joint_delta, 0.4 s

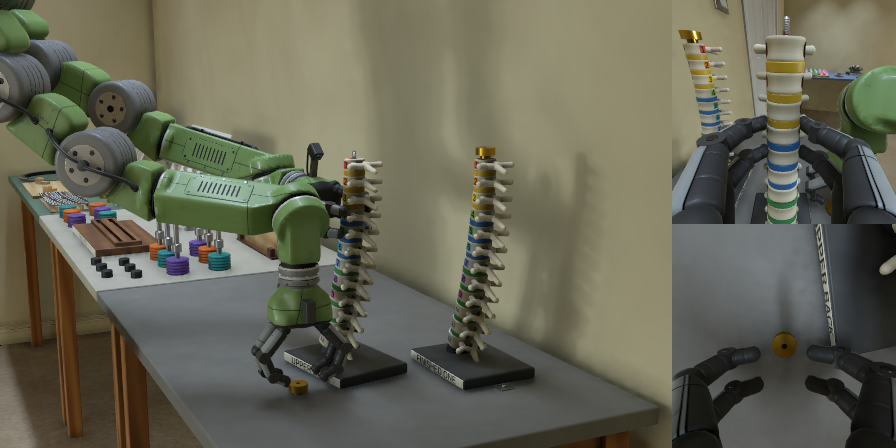R joints 23 12 27 44 30 -99 2, 512 -381 25, 0 0 -100, 100 10 0, 44, tips 18 -30 131, 18 30 130, -18 30 131, -18 -30 130. L joints -29 31 23 21 105 -49 0, 615 -297 248, 29 -94 -17, -95 -30 0, 29, tips 19 21 146, 18 -23 146, -18 -24 146, -18 23 146. Torso joints 761. Base. Camera 213 -1713 520, 25 95 -19, 97 -26 -1

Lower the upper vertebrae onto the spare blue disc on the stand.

R501504495497497508496501i500500500m500500500r500500500 L499503496500502500497485t500485494i500522492m499522492r499478492 B500500500
